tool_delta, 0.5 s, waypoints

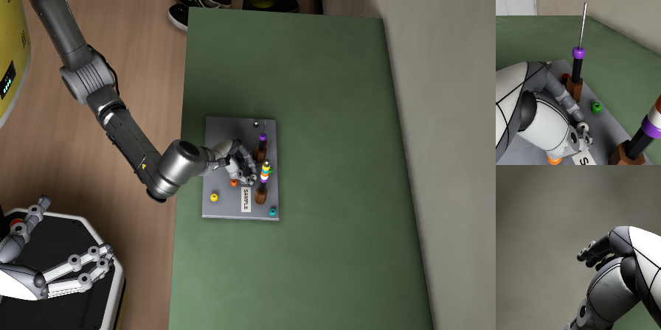R -166 886 532, 63 -7 77, 77 4 -63, 104, tips 9 -10 133, 25 112 135, 7 113 135, -11 113 131. L 131 1418 1017, 64 75 -14, -20 0 -98, 7, tips 16 -34 135, 17 -69 135, 7 -47 80, -11 -43 71. Base. Camera 1444, 7 80 59, 100 -9 0

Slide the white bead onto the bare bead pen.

R500500501500500500500 L500498501500500500493t501492499i501508498m500501499r500500499 B500500500
